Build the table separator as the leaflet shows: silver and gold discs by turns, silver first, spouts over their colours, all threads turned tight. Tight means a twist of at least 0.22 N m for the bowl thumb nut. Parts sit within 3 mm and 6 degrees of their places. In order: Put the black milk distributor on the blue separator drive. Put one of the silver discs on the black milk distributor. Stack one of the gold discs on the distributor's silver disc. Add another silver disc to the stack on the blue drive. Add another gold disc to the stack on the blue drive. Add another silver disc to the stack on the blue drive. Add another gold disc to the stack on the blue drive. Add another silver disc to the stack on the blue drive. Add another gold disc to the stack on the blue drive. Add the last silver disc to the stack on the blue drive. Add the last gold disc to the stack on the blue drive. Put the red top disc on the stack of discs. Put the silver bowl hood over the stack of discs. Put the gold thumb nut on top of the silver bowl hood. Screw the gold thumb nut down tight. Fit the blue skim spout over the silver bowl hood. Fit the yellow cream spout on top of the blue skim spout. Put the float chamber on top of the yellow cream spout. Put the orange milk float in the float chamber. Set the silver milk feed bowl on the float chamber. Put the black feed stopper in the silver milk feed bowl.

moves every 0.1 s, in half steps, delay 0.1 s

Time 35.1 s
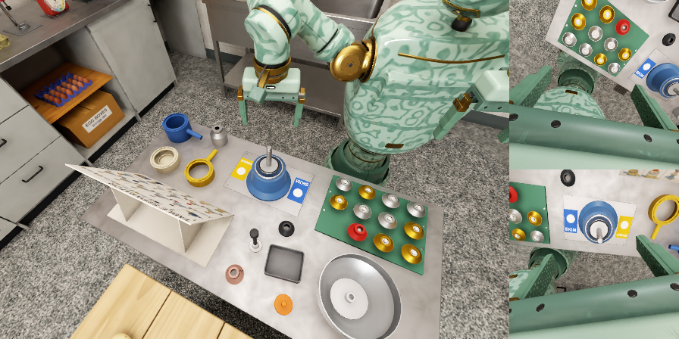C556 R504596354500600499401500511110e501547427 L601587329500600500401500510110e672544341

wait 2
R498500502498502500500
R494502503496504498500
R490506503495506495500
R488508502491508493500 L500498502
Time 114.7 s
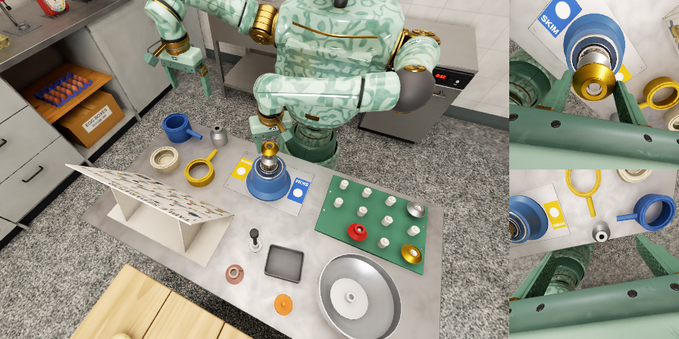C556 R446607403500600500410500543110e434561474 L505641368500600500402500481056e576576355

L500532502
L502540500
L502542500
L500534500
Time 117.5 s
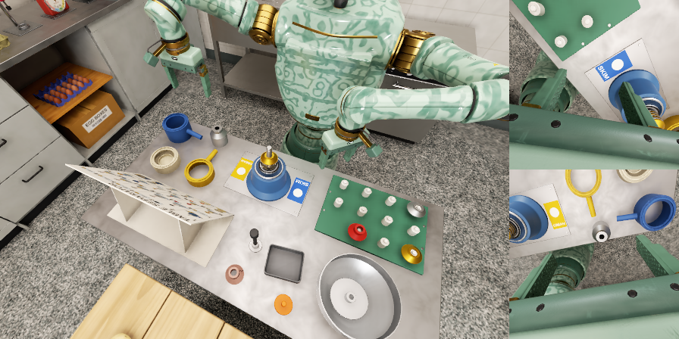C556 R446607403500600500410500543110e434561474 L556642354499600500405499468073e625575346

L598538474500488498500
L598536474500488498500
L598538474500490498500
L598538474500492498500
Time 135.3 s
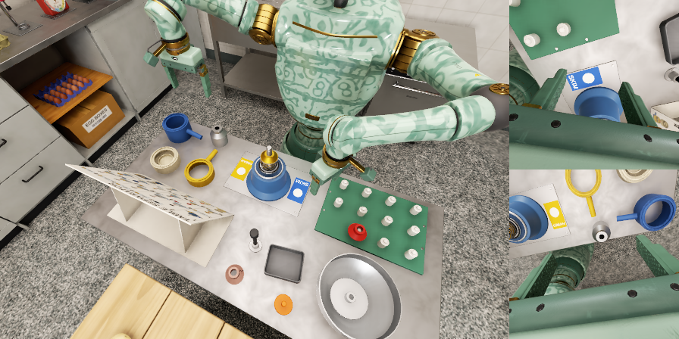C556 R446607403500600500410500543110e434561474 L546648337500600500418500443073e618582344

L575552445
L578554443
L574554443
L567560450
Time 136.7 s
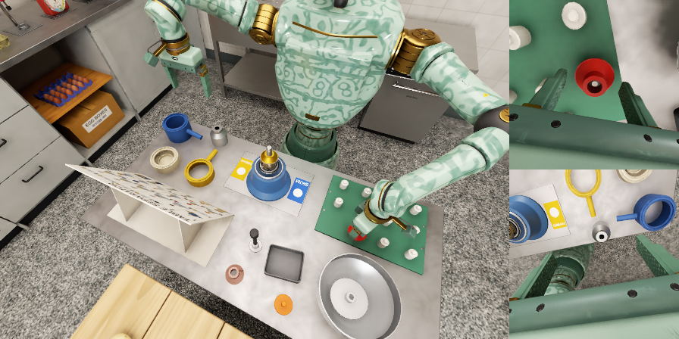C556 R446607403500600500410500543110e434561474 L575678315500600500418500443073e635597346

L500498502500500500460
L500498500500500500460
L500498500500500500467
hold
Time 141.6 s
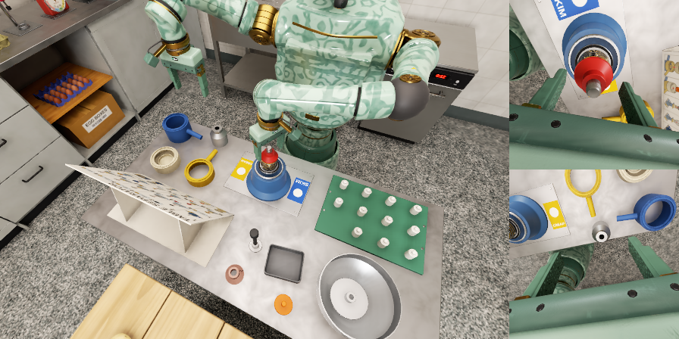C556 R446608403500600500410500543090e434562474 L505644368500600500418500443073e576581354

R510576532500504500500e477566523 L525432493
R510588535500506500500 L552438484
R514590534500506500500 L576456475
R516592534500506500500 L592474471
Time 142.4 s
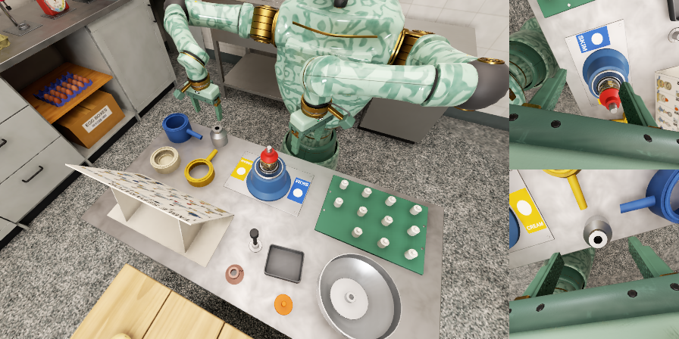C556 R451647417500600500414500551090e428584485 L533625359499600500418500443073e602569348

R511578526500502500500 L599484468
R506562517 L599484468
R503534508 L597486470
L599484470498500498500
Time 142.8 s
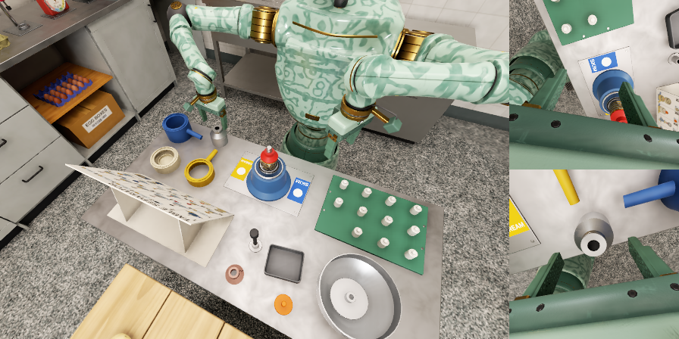C556 R452663422500600500415500552090e428590488 L554621352499600500418500443073e624568348

L599484470
L597484468
L597484468
L597484470
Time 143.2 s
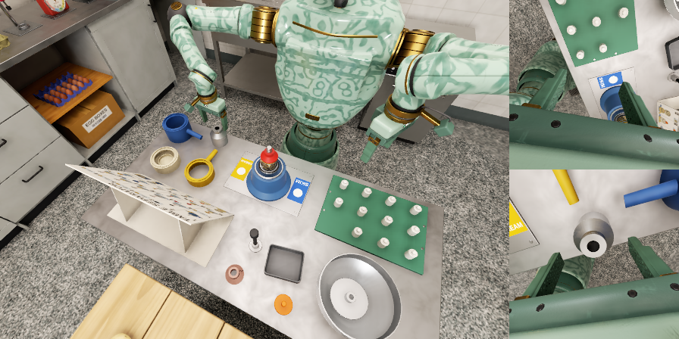C556 R452663422500600500415500552090e428591488 L572618346499600500418499443073e645569353

L584486474
L565490480
L538494489
L515498496
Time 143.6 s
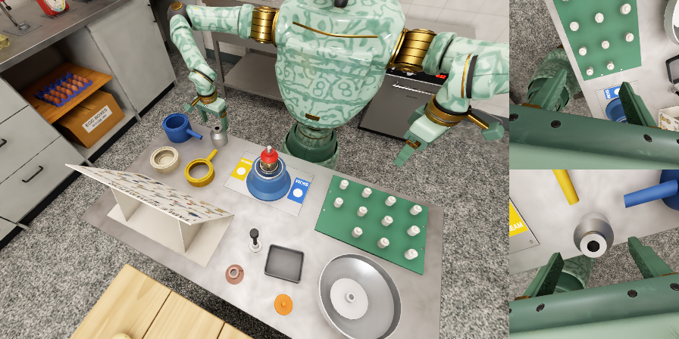C556 R452663422500600500415500552090e428591488 L591615340499600500418499443073e659572361

hold
L500500500
R502504500
R502522500
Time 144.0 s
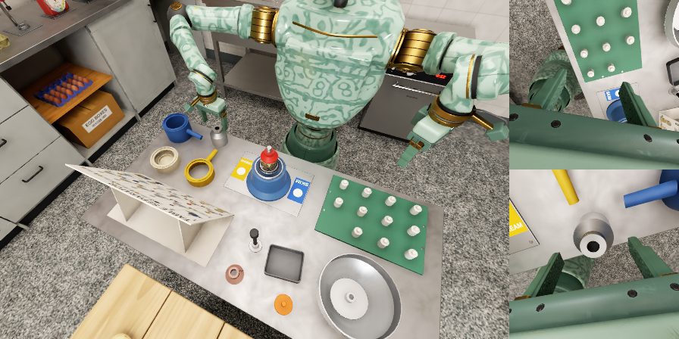C556 R452663422500600500415500552090e428591488 L592615339500600500418500443073e660572362

R504544502e499520492
R504558502e498522488
R502562502
R500552500
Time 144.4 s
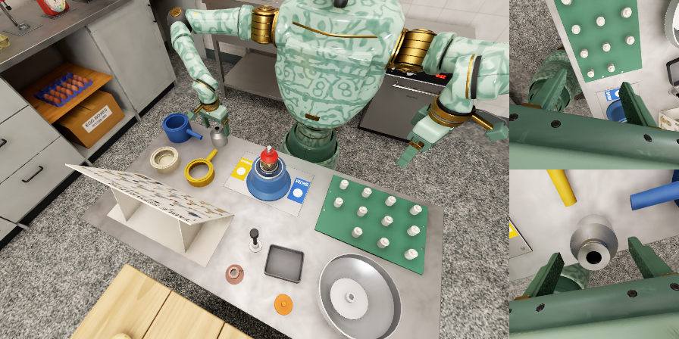C556 R453672422500600501414500552090e428594486 L592615339500600500418500443073e660572361

R502540502
R500520502
R500506502
hold
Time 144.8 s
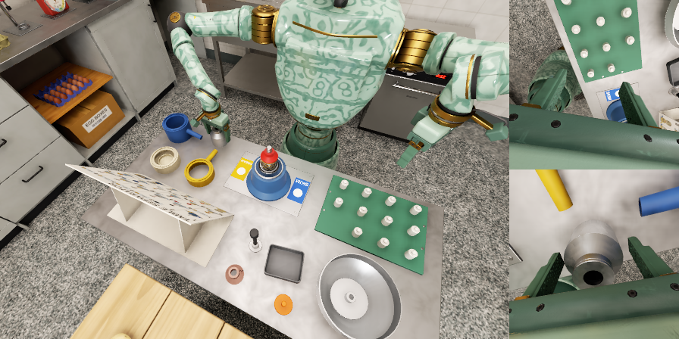C556 R453681422500600500414500552090e427596483 L592615339500600500418500443073e660572361

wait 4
R500498500
hold
hold
R500498502500500500460
R500498502500500500460
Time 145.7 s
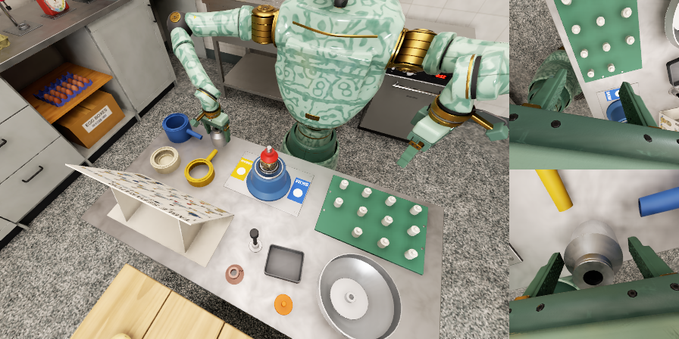C556 R453681422500600500414500552090e427596483 L592615339500600500418500443073e660572361

R502498500500500500460
R502500500500500500490
R500494500500500500490
R500468500500500500490
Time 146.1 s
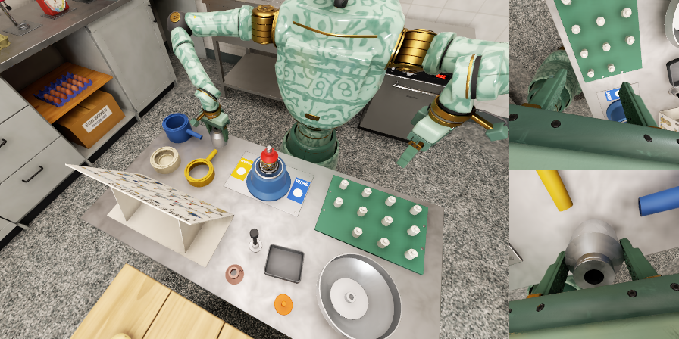C556 R453680422500600500414500552069e427596483 L592615339500600500418500443073e660572361

R500436500
R502414500
R507404495
R525412475
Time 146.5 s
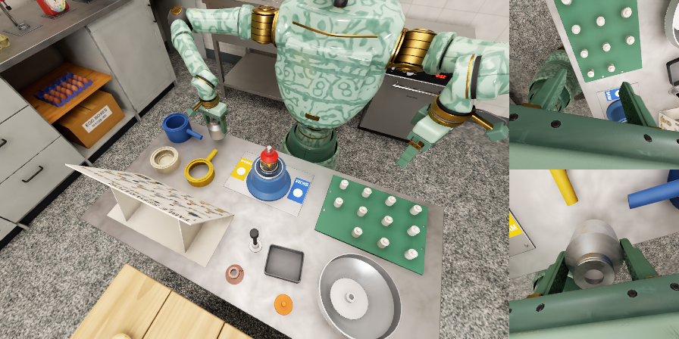C556 R453669422500600500415500552069e428594487 L592615339500600500418500443073e660572361

R544426455e492458438
R554436442e494448417
R558440441
R560442439
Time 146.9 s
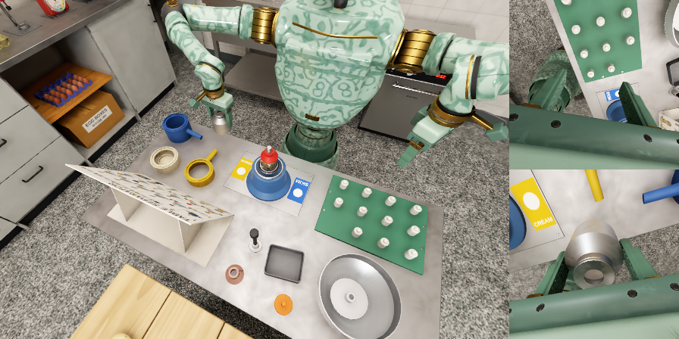C556 R461652413500600500415500552069e427585477 L592615339500600500418500443073e660572361

R560442439
R558442439
R558442439
R560444439
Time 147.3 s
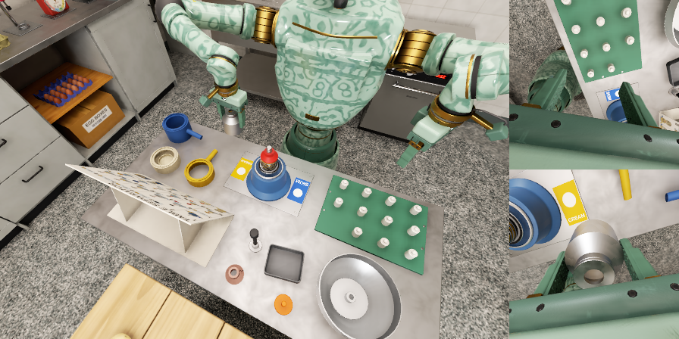C556 R474639400500600500415500552069e431574457 L592615339500600500418500443073e660572361

R560444439
R560446437
R562454437
R565476434
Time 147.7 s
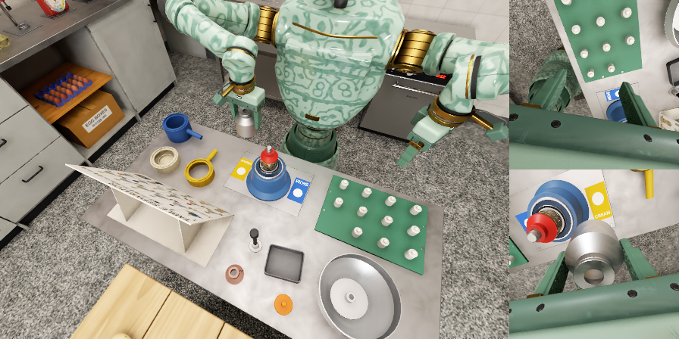C556 R489626384500600500415500552069e441564441 L592615339500600500418500443073e660572361

R567496430
R560508437
R549508450
R526504473
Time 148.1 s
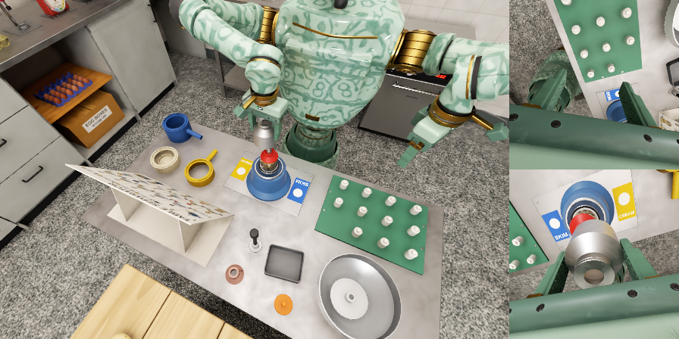C556 R502625372500600501414500552069e453561425 L592615339500600500418500443073e660572361

R507500493
hold
hold
hold
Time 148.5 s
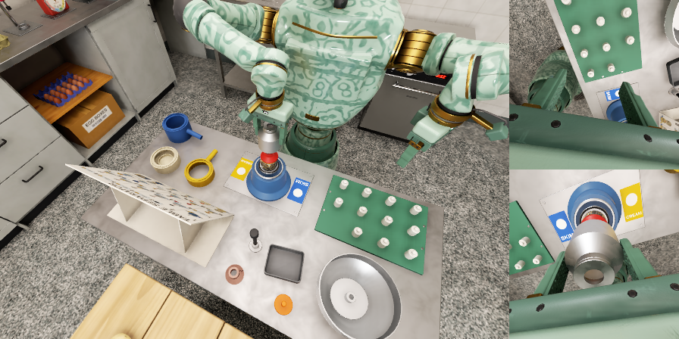C556 R505625368500600500414501552069e456561422 L592615339500600500418500443073e660572361

hold
R500526500
R500556500
R500572500
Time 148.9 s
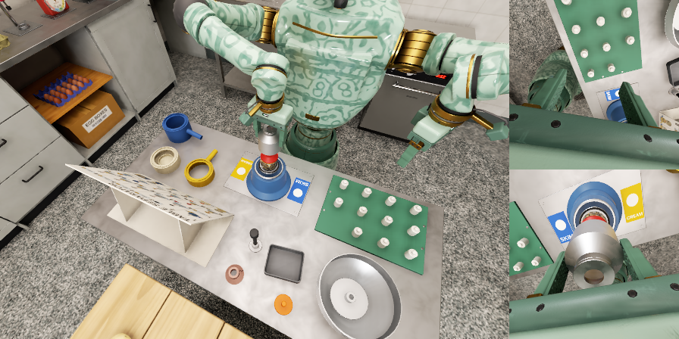C556 R505629368500600500414500552069e456562421 L592615339500600500418500443073e660572361

R500572502
R500560504
R502544502
R502530502
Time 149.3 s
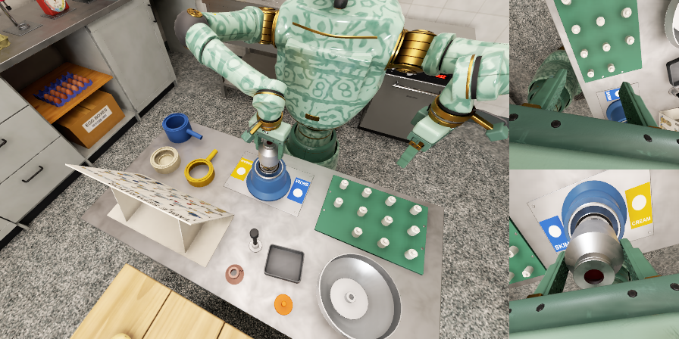C556 R505644368500600500414500552069e455571418 L592615339500600500418500443073e660572361

R500522502
R500524500
R500526500
R500518502
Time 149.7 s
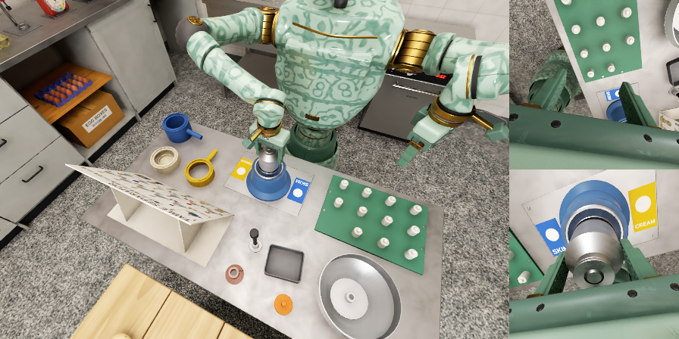C556 R505650368500600500414500552069e454575417 L592615339500600500418500443073e660572361

hold
hold
R502500502500500500521
hold
hold
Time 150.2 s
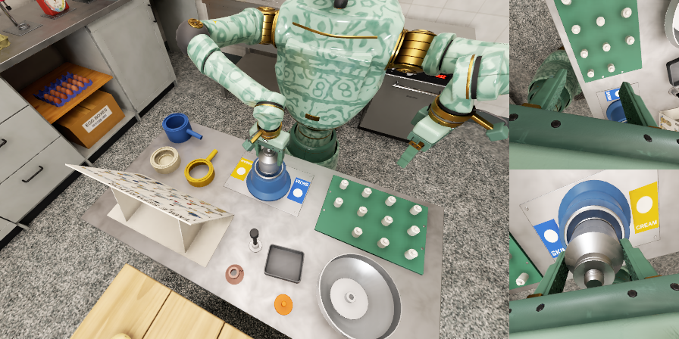C556 R505651368500600500414500552069e454576416 L592615339500600500418500443073e660572361

hold
R500480500 L514500502
R498446500 L540504501
R498416502 L564510502
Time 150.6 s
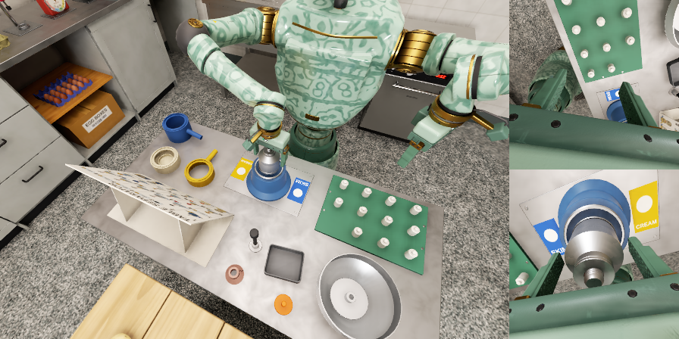C556 R505650368500600500414500552090e454575416 L593615339500600500418500443073e661572362

R494400503 L580512504
R467414510502494500500 L578512504
R427446519500480500500 L566510502
R400472524500472500500 L542506501
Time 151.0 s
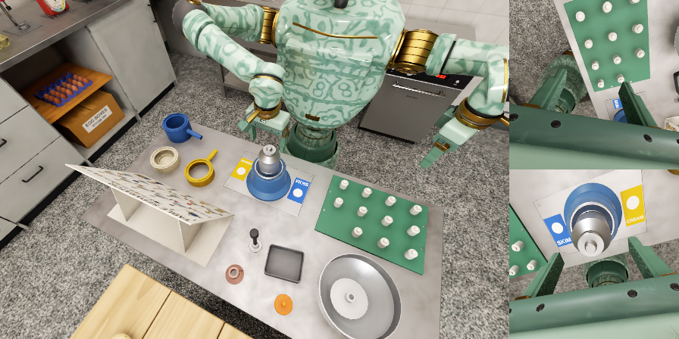C556 R504633368500600499414501551090e453565422 L607618340499600500418499443073e672580370

R392484527500468500500 L518502502
R394486529502466500500
R392488529502466502500
R392488529500464502500
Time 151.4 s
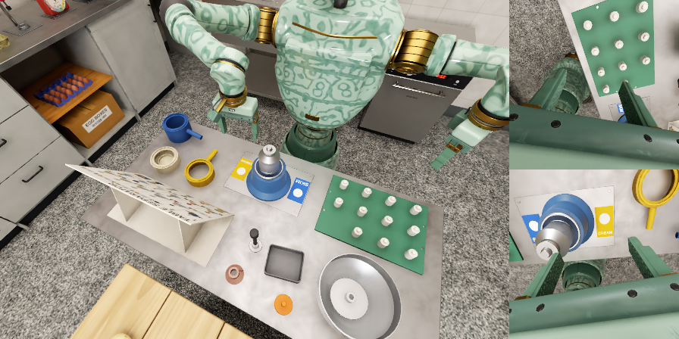C556 R480626374501600500404501529090e441568436 L614619340500600500418500443073e676583374

R392488527500462500500
R392486527500460500500
R392486527500460502500
R390486528500460502500
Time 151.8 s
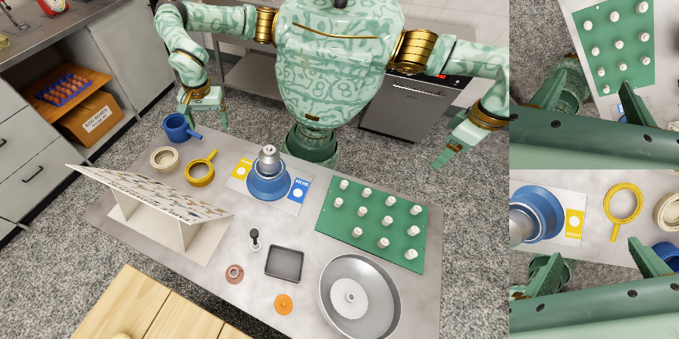C556 R456623380501600499400501501090e433574450 L614619340500600500418500443073e675583374

R390486528500458502500
R390488528500458502500
R392488527500460502500
R390486526500462502500
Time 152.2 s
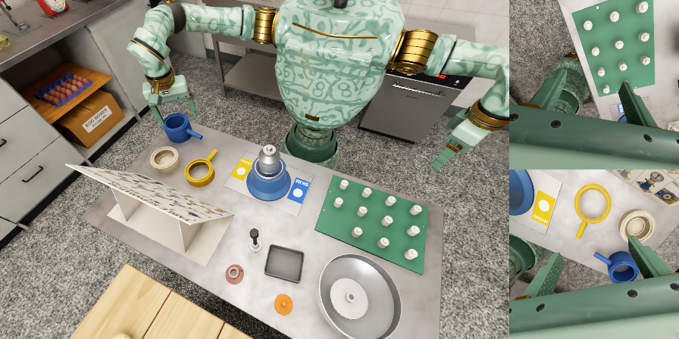C556 R433620386501600499405501470090e430578458 L614619340500600500418500443073e675583374

R390486528500464502500
R390486528500466502500
R390486526500466504500
R398488524500468504500
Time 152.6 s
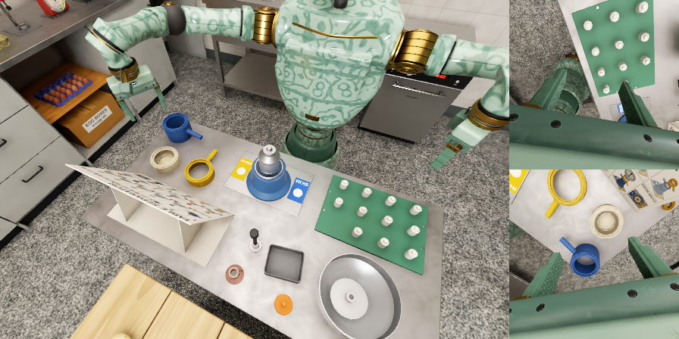C556 R409617392501600499416501445090e429581460 L614619340500600500418500443073e675583374

R410490523501468504500
R439492517502476502500
R473496507
R494500501500498502500
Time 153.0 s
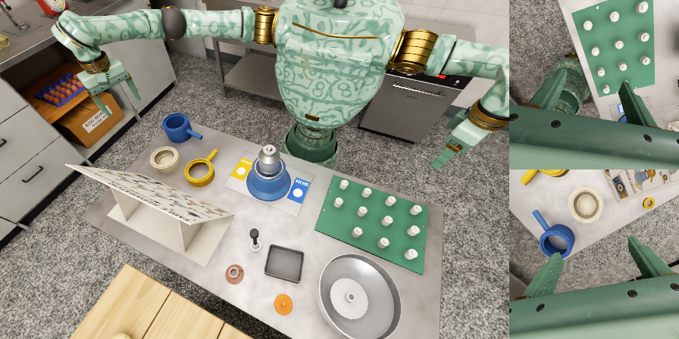C556 R392615397501600500429501429090e430581454 L614619340500600500418500443073e675583374

hold
R500500502500500502500
hold
R500498500
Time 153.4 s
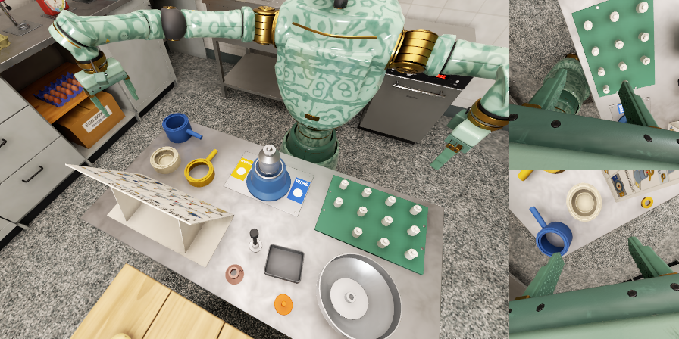C556 R390615397500600500431500427090e430581454 L614619340500600500418500443073e675583374

B500497502
B502488507
B504477514
B505466521
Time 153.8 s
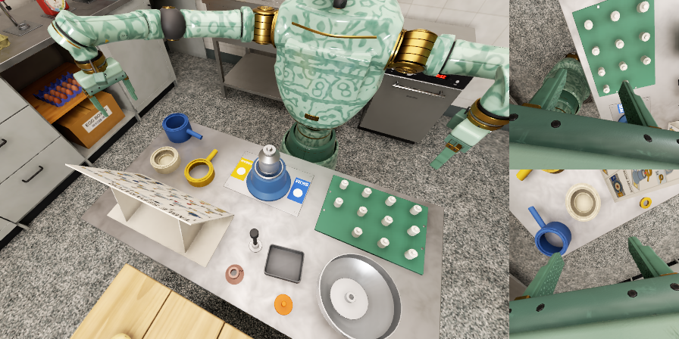C556 R390615396500600500432500427090e428581453 L614619340500600500418500442073e674583375

B507456526
B509448531
B510443534
B511441536
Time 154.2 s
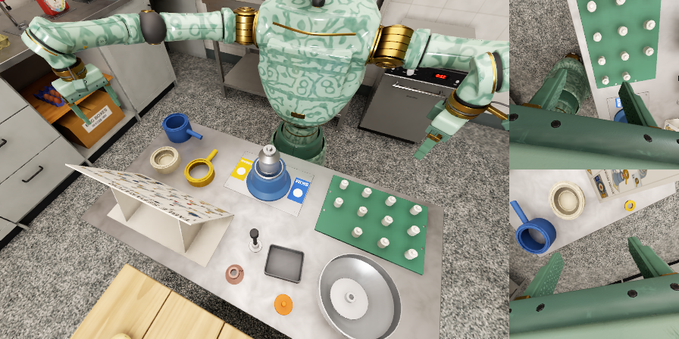C556 R377615387500600500438500422090e412581447 L605619350500600500423500436073e663583388

B509441534
B508443532
B508449529
B507460525
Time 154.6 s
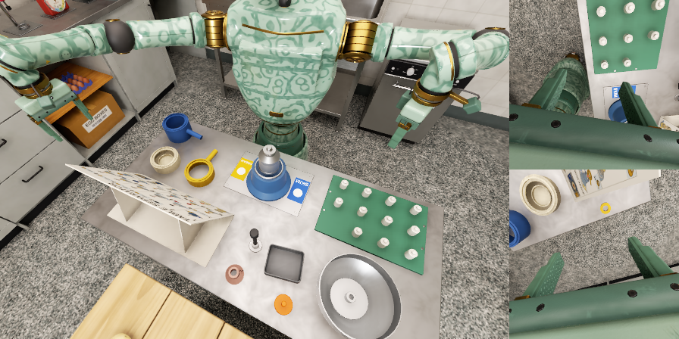C556 R359616374501600500446501416090e390581437 L590619360501600500430501428073e646583405

B505471520
B504483512
hold
hold
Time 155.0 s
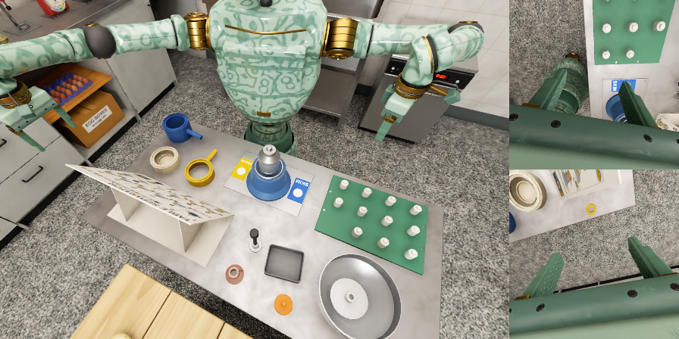C556 R353615365500600500451500413090e379581430 L585619366500600500435500424073e636583414

hold
hold
hold
hold
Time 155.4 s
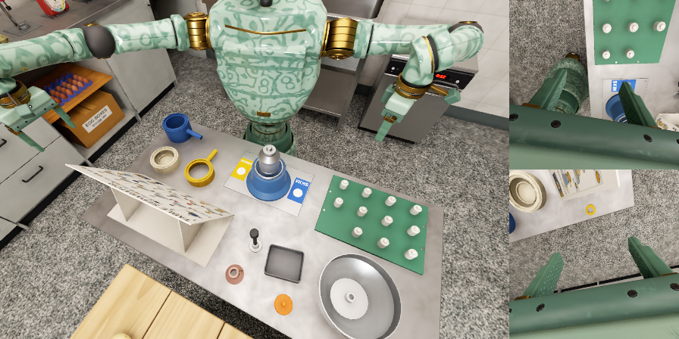C556 R354615365500600500452500413090e379581430 L585619366500600500435500424073e636583414

hold
R502530502500500500464
R501562504500498500500
R501580504
